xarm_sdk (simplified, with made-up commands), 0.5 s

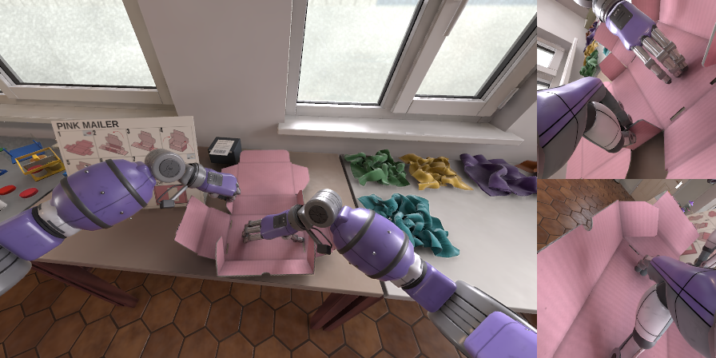R 442 -14 797, 18 2 -98, 2 100 2, 96, tips 14 -37 105, 22 129 107, 7 131 108, -13 131 105. L 549 127 872, 38 0 -92, -2 100 -1, 0, tips 14 -37 124, 21 -50 125, 4 -50 125, -13 -49 122. Base. Head 0 43. Camera 172 0 1307, 73 0 -68, 0 -100 0
right.set_servo_cartesian([442.1, -13.8, 796.7, 178.8, 10.3, 178.9])
right.set_gripper_position(850)
right.move_thumb(14.5, -36.7, 105.1)
right.move_index(21.6, 129.3, 107.0)
right.move_middle(7.2, 130.5, 108.1)
right.move_ring(-12.7, 130.9, 104.6)
left.set_servo_cartesian([548.6, 127.2, 871.5, -179.5, 22.5, -178.5])
left.set_gripper_position(0)
left.move_thumb(14.4, -37.0, 123.9)
left.move_index(20.7, -49.7, 125.1)
left.move_middle(4.4, -50.3, 125.3)
left.move_ring(-13.4, -48.8, 122.1)
base.move(0.0, 0.0, 0.0)
head.move(0.1, 43.1)

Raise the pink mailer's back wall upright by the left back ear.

right.set_servo_cartesian([441.0, -17.3, 784.6, 181.0, 9.7, 179.0])
right.move_thumb(17.5, -36.7, 106.2)
right.move_index(21.6, 128.5, 108.1)
right.move_middle(5.6, 125.6, 112.0)
right.move_ring(-12.6, 130.5, 104.7)
left.set_servo_cartesian([514.1, 125.1, 867.4, -178.2, 40.4, -177.8])
left.move_thumb(17.4, -58.8, 115.0)
left.move_index(19.6, -37.8, 120.1)
left.move_middle(5.1, -42.6, 121.3)
left.move_ring(-12.2, -43.9, 119.8)
